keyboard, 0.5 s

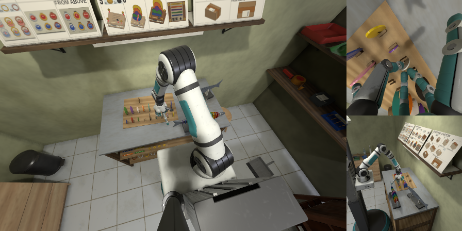R -98 833 512, 0 100 0, -98 0 -19, 13, tips 0 -15 147, 112 -36 129, 8 12 147, -8 11 146, -112 -37 130. Base. Head -14 59. Camera 896, 0 86 51, 100 0 0

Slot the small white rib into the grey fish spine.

> a1 f2 s1 x9 thumb 0 6 0 middle -3 -4 0 ring 3 -3 0 little 1 1 1
